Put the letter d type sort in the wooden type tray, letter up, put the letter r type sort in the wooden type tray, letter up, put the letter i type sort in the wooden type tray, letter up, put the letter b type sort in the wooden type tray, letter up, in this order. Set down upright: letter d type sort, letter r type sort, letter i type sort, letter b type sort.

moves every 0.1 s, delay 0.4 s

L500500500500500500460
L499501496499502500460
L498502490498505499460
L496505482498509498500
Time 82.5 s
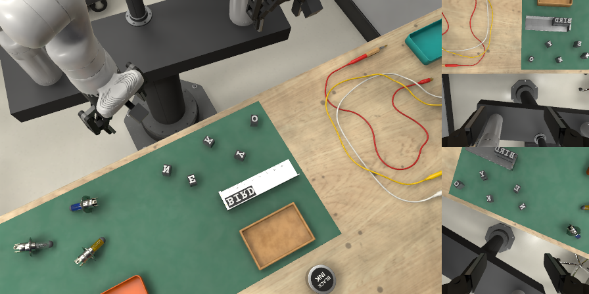C570 R451671323509600501438507422085e381576367 L528656371498600493412495452085e519571454

L495507474496514498500
L494509470495516498461
L494509470494516498500
L494510469493516498500
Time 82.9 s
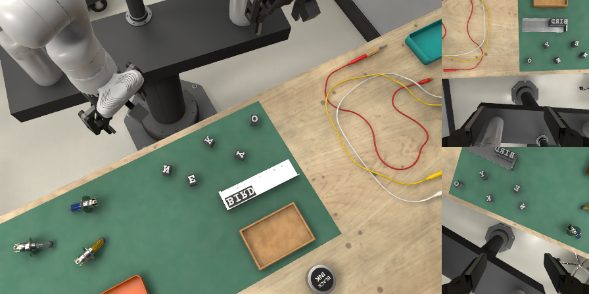C570 R451671323509600501438506422085e381576367 L528657368499600491410495457082e519571453

L495510469493516498500
L495511469494516499500
L494511470494516500500
L495512471493517500500
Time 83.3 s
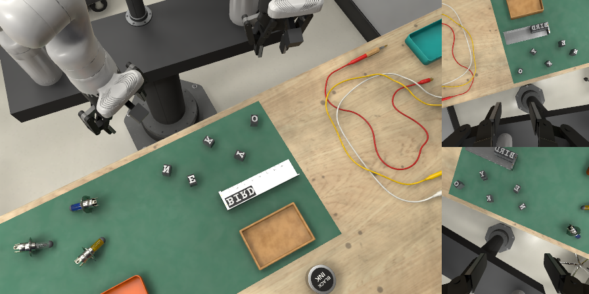C570 R451671323509600501438506422085e381576367 L525661355499599485402496480045e517571445

L495513471493517500500
L496514471494516501500
L495513470493516502500
L496514471493516502500
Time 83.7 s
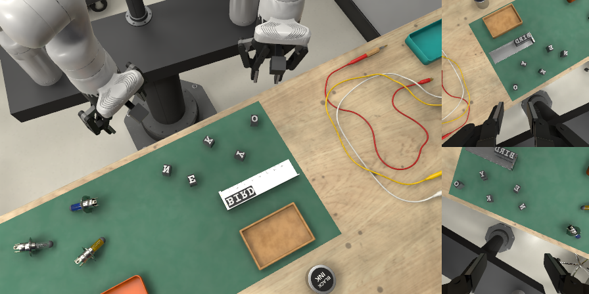C570 R451671323509600501438506422085e381576367 L523666341496597477400497506038e515572437

L496516472494516502500e512506476
L496517472494516502500e519508475
L496516472494516503500e520509474
L496517472494516504500
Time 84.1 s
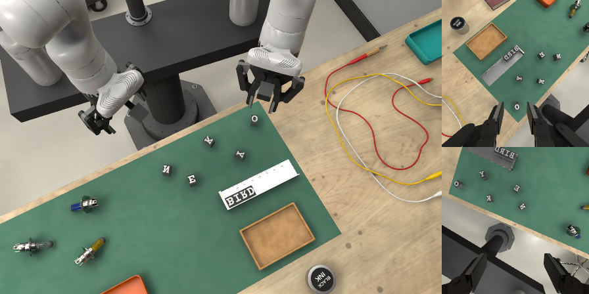C570 R451671323509600501438506422085e381576367 L521672328488595470405498532038e516574427

L497519473494516504500
L496521474495517504500
L496522474495517505500
L497523476495516505500
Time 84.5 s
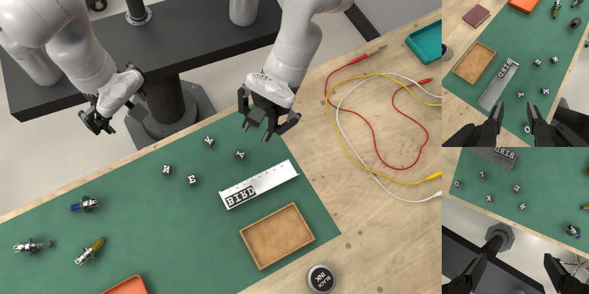C570 R451671323509600501438506422085e381576367 L519680316477591467416499554038e522577416

L498524478495516505500
L498524481496515505500
L499524486497513504500
L499518490497510504500
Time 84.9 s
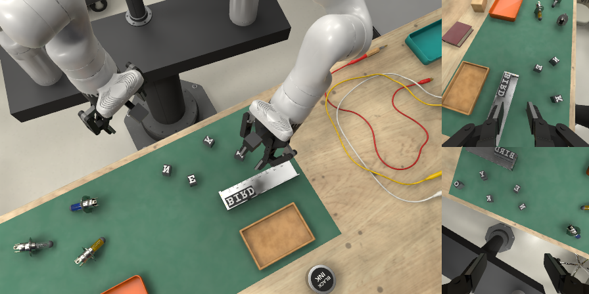C570 R451671323509600501438506422085e381576367 L517689304463587468433499574038e531585401

L499513494498506503500
L501507497499503501500
hold
hold
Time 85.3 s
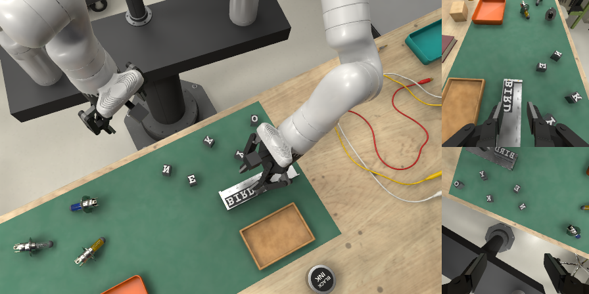C570 R451671323509600501438506422085e381576367 L516700297451583473451500587038e542596388

hold
hold
L503499496
L505498493
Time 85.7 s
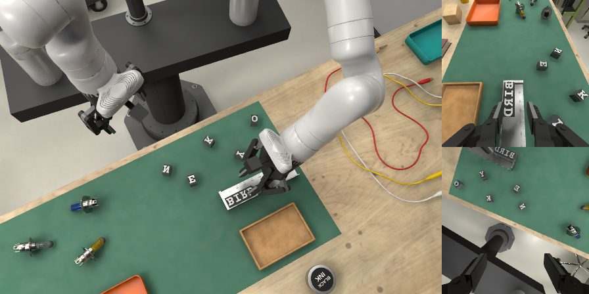C570 R451671323509600501438507422085e381576367 L516702295449582474455500589038e545600385

L505500493500499500500
L503504495
L502511497
L501517500
L500517501
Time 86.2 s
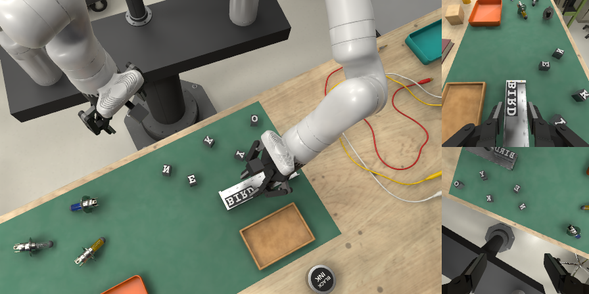C570 R451671322509600501438507422085e381576367 L517702294449582474455500589038e545601384

L500514500500500500477
L500509500
L500504500
L500501500
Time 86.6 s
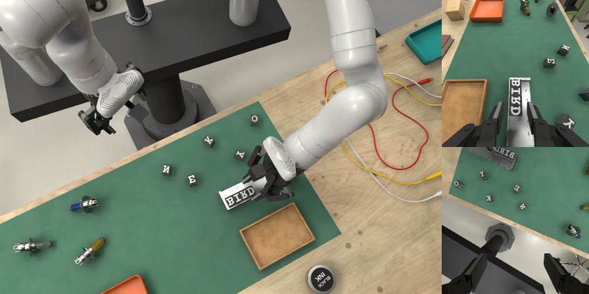C570 R451671323509600501438507422085e381576367 L518706292449582473454500589038e547603382

hold
hold
hold
hold
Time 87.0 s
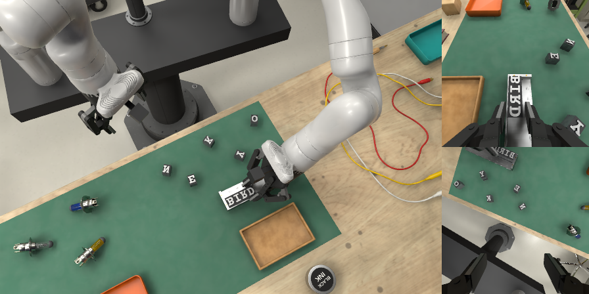C570 R451671323509600501438507422085e381576367 L518710292449582473454500589025e548605380

L501496500
L501491501
L500484500
L500482498e493494504
L501484488
L503488476
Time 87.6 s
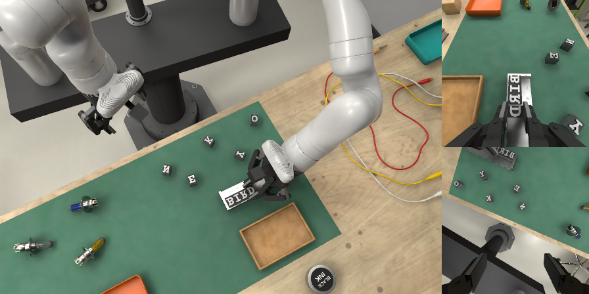C570 R451671322509600501438507422085e381576367 L518710293449582474454500589025e547605381

L504493467
L505495461500499501500
L505497461
L504501463
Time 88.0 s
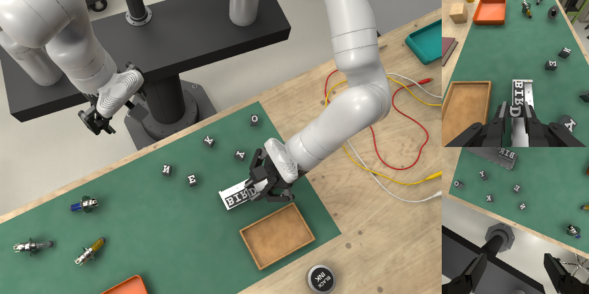C570 R451671323509600501438506422085e381576367 L519702289449582473454501589025e545603381

L503504470
L503505480
L501504489
L500501495
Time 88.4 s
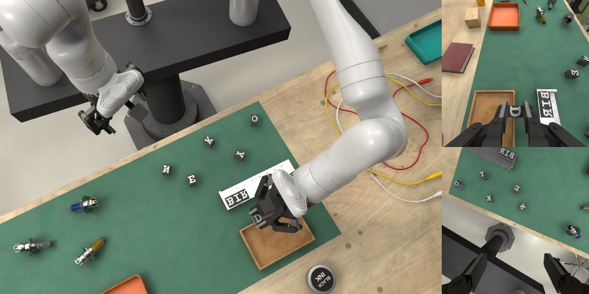C570 R451671323509600501438506422085e381576367 L521700273449582474453499589025e546616370

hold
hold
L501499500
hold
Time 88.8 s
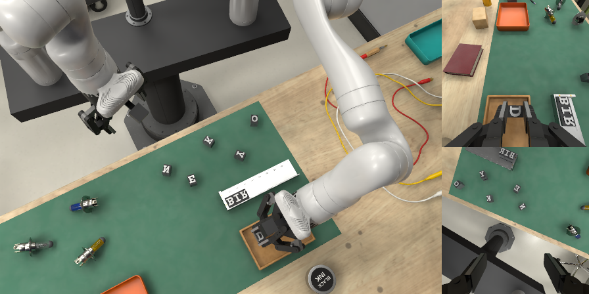C570 R451671323509600501438506422085e381576367 L522702265449582473453499588025e546628363

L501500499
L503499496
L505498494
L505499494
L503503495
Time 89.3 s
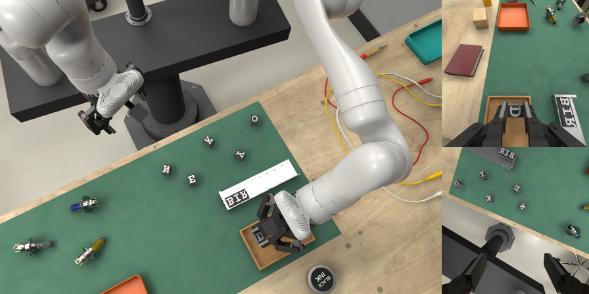C570 R451671323509600501438507422085e381576367 L522702265449582473453500588025e546628363

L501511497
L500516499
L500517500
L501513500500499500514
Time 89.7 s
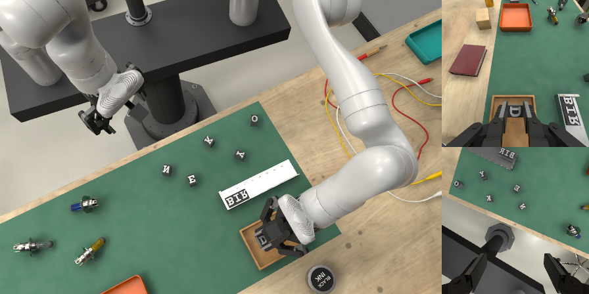C570 R451671323509600501438507422085e381576367 L524702263449582473453500588025e547632361

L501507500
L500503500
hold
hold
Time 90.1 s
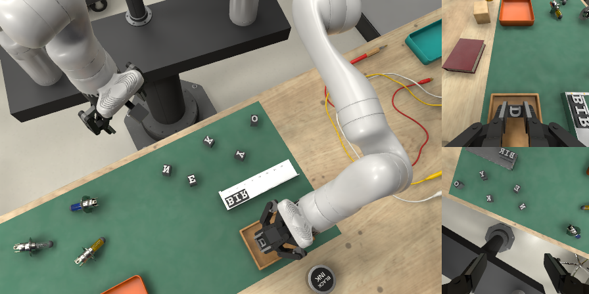C570 R451671323509600501438507422085e381576367 L524708262449582473453500588025e547635360

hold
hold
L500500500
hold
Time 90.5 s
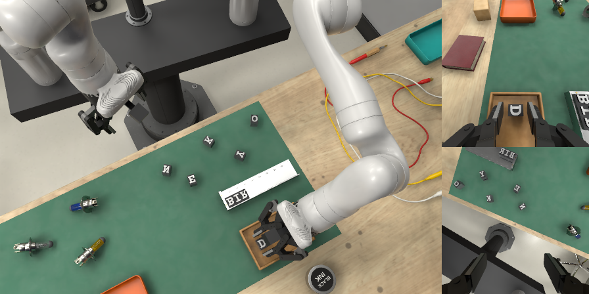C570 R451671323509600501438507422085e381576367 L524710262449582473453500588039e547635360

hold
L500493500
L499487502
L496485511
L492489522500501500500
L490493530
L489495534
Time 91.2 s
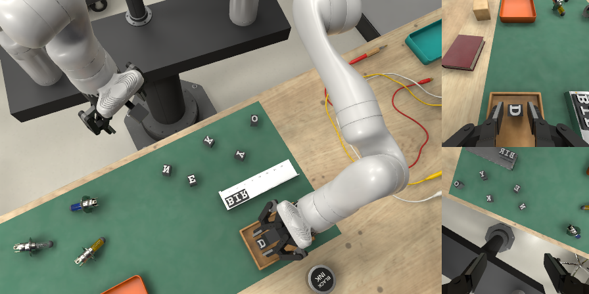C570 R451671322509600501438507422085e381576367 L524709262449582473453499588039e547635360

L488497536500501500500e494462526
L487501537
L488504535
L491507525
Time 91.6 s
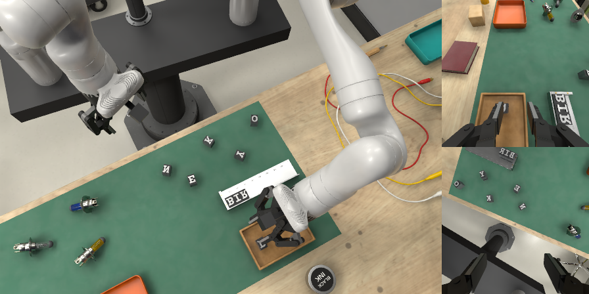C570 R451671322509600501438507422085e381576367 L521704270449582473453500588039e546621367

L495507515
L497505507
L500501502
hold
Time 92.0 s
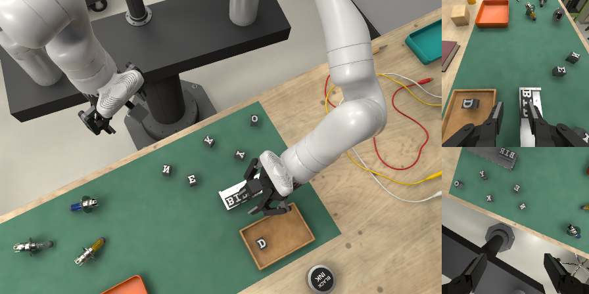C570 R451671323509600501438507422085e381576367 L515704286449581473454500589039e544606378

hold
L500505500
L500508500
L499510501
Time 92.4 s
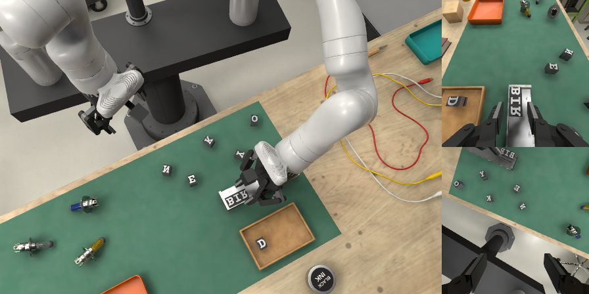C570 R451671323509600501438507422085e381576367 L514706290449581473454500589039e545604380

L500507500500500500476
L500506500
hold
hold
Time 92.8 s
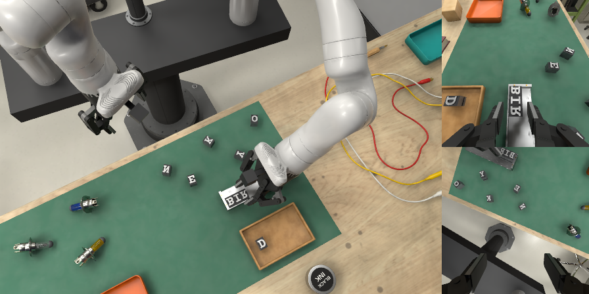C570 R451671323509600501438507422085e381576367 L514708290449582474454500589039e545605379

L500500500
hold
hold
hold
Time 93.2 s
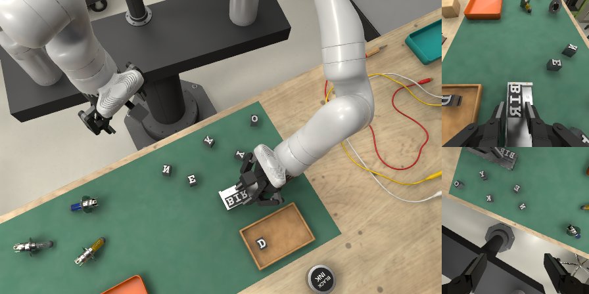C570 R451671323509600501438507422085e381576367 L514710290449582474454500589026e545606379

hold
L500496501
L500491501
L501485500
L502483498
L507484489
L513487478
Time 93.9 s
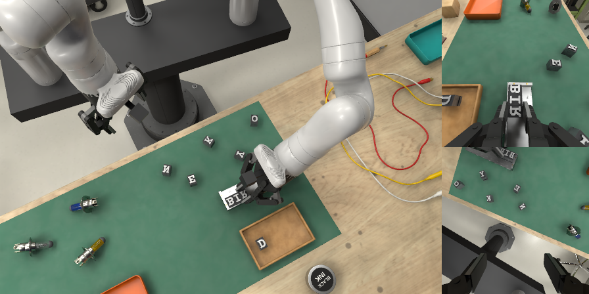C570 R451671322509600501438507422085e381576367 L514710291448582474454500589025e545605379

L519492471
L521496467
L521497466
L518501469499499501500
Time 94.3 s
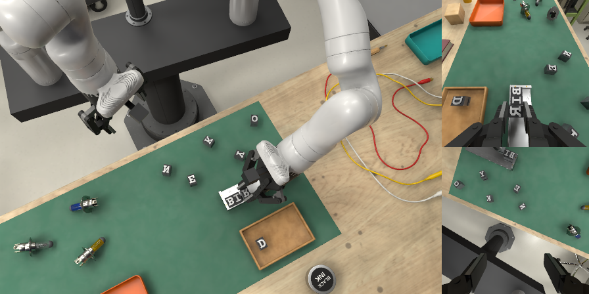C570 R451671323509600501438507422085e381576367 L515703289449582473454500589025e545604380

L516503473
L513505480
L508504487
L503503493
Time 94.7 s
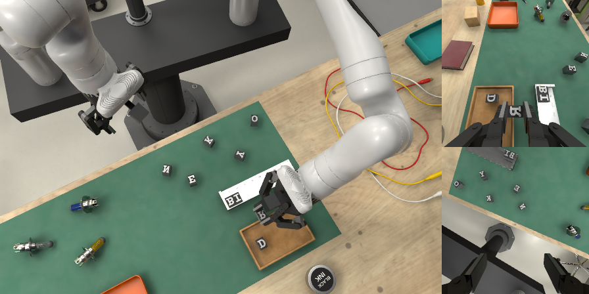C570 R451671323509600501438506422085e381576367 L524700275449582474454499589025e548617370

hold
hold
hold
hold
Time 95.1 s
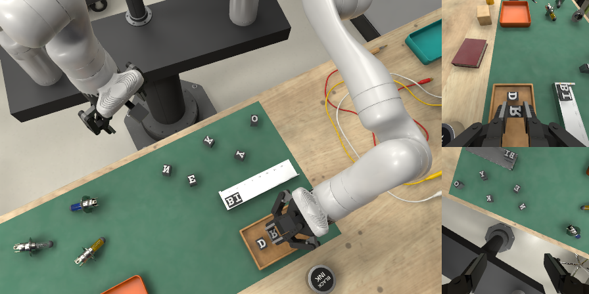C570 R451671323509600501438506422085e381576367 L530702266448581473454500589025e551630363

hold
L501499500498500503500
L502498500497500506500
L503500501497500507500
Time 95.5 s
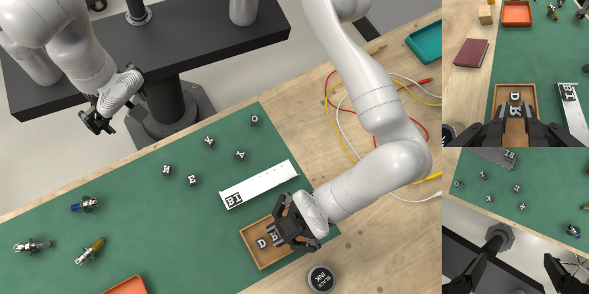C570 R451671323509600501438507422085e381576367 L530702265448581473453500588025e551631363

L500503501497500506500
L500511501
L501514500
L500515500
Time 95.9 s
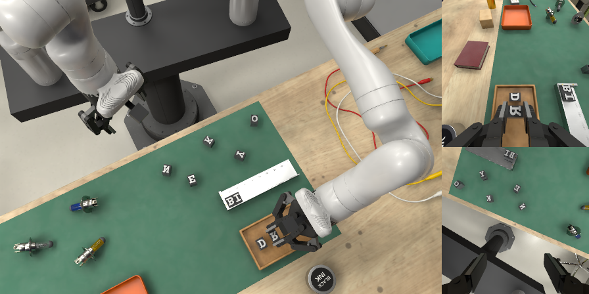C570 R451671323509600501438507422085e381576367 L531702265445578471453500588025e553630364

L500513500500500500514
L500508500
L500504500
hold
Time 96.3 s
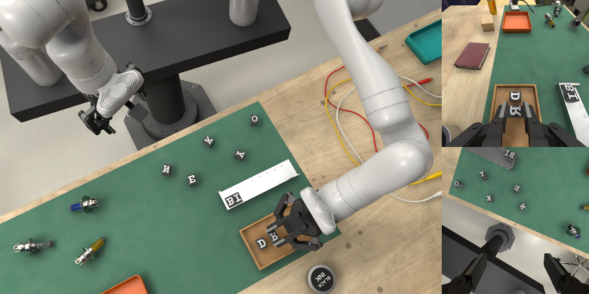C570 R451671323509600501438507422085e381576367 L531706266441574469453500588025e556632365

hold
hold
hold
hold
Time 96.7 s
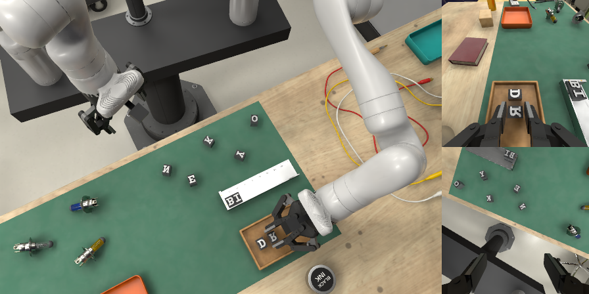C570 R451671323509600501438507422085e381576367 L531710266441574469453500588035e557633364

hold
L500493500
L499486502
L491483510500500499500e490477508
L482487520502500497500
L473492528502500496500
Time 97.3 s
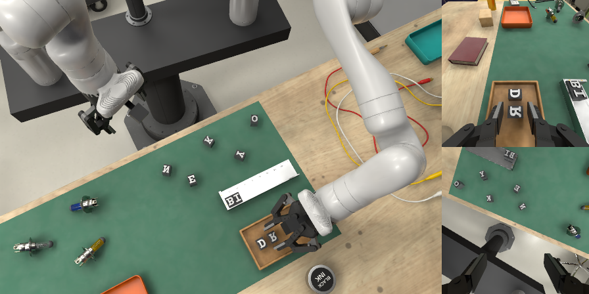C570 R451671323509600501438507422085e381576367 L531710266441574469453500588039e557633364

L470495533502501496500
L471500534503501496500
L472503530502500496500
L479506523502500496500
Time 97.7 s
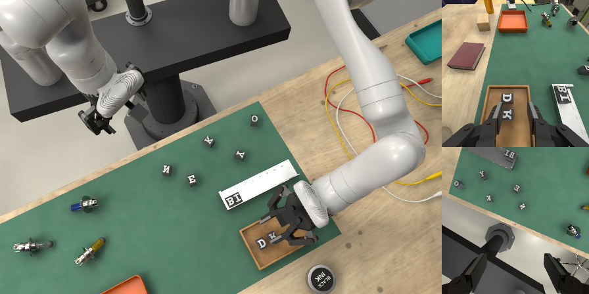C570 R451671323509600501438507422085e381576367 L526704270442576470453500588039e553624368

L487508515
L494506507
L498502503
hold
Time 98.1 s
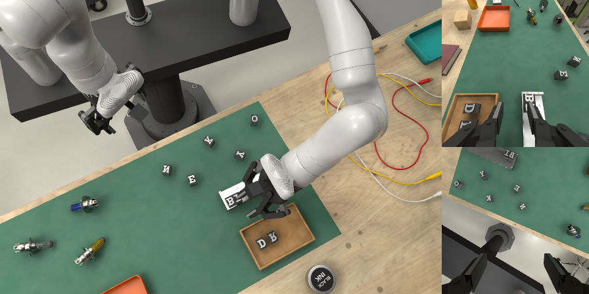C570 R451671322509600501438507422085e381576367 L514704284447580472454500589039e545607377

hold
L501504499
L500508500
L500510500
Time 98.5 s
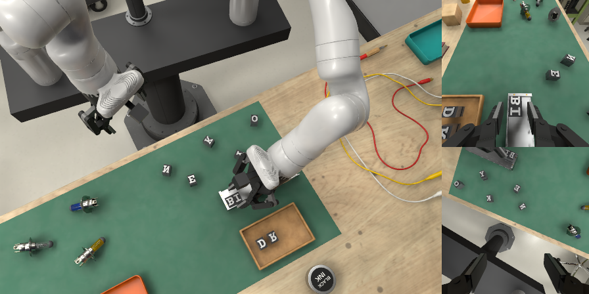C570 R451671323509600501438507422085e381576367 L510706288448581473454500589039e543605379

L500508500500500499476
L501506500
hold
hold
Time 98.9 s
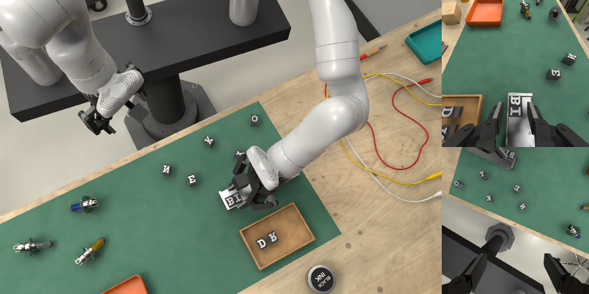C570 R451671323509600501438507422085e381576367 L510708288448581473454500589039e543605378

hold
hold
L500500500
hold
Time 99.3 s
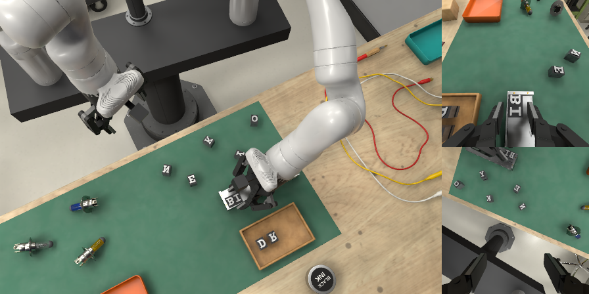C570 R451671323509600501438507422085e381576367 L510710288449582473454500589038e543606377

hold
L500496500
L500491501
L500485501
L502483499
L508485493
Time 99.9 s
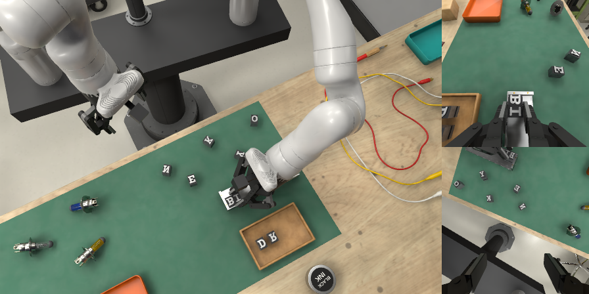C570 R451671323509600501438507422085e381576367 L510710288449582473454500589025e543606377

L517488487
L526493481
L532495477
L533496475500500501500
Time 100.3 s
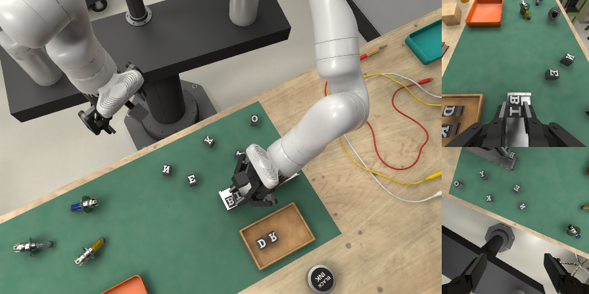C570 R451671323509600501438507422085e381576367 L510705288449582473454500589025e542604379

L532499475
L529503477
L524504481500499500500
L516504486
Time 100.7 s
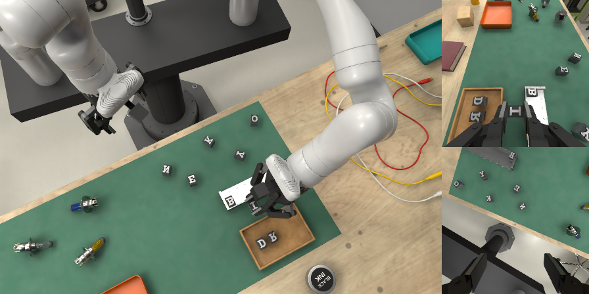C570 R451671323509600501438506422085e381576367 L521701281449582473454500589025e546610375

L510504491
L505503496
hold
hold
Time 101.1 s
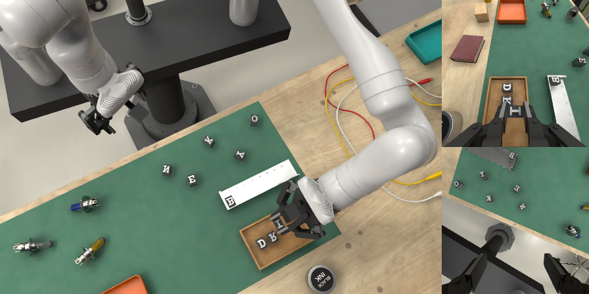C570 R451671323509600501438506422085e381576367 L534701271449582474454499589025e553625367

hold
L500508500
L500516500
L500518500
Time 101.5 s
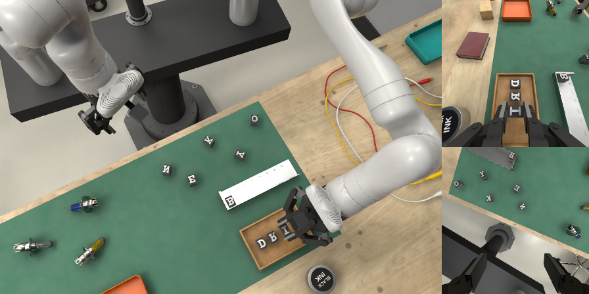C570 R451671323509600501438506422085e381576367 L536703269449582473453500588025e554630365

L500513500499500501514
L501506500
L500504501
hold
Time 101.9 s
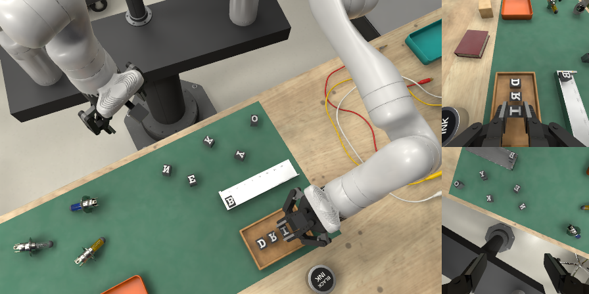C570 R451671322509600501438507422085e381576367 L536706269449582473453500589025e554630364

hold
hold
hold
hold
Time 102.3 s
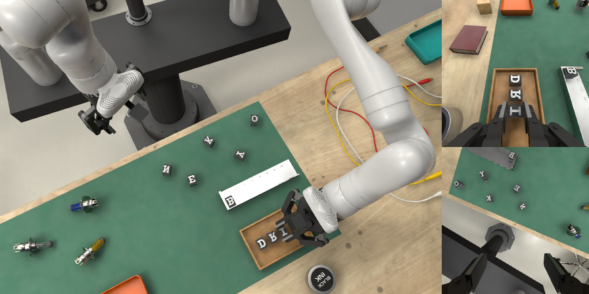C570 R451671323509600501438507422085e381576367 L537710269448581472453500588026e555631365

hold
L500493500
L499486500
L491484505
L480489511e486474509
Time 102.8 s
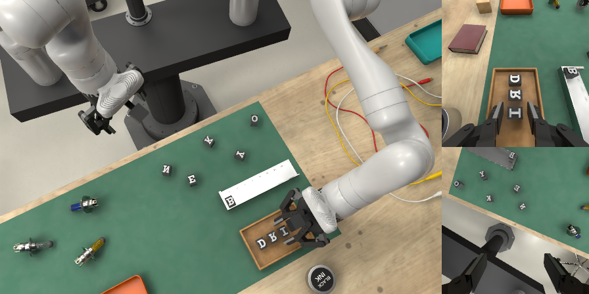C570 R451671323509600501438507422085e381576367 L536710269448581473453500589039e555631365

L469494517
L464494521501500499500
L462497523
L461500522500501500500
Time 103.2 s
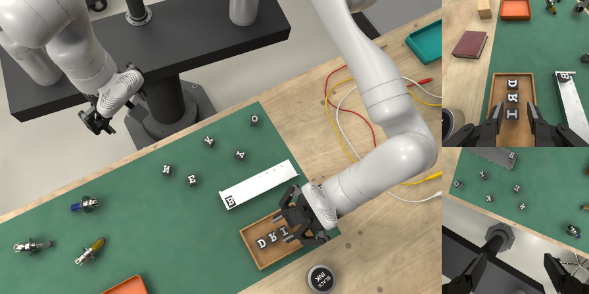C570 R451671323509600501438507422085e381576367 L534705270448581473453500588039e554628366

L467504520500501500500
L473505517
L480505512
L488505507
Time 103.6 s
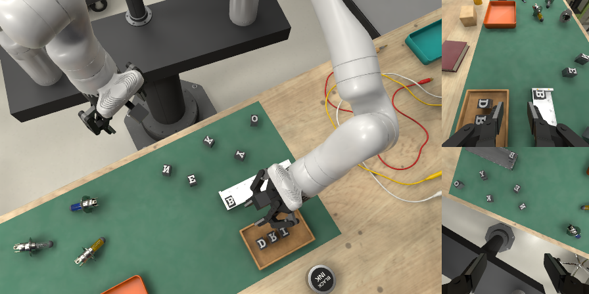C570 R451671323509600501438507422085e381576367 L517703279448581473454500589039e545613372

L496503503
hold
hold
hold
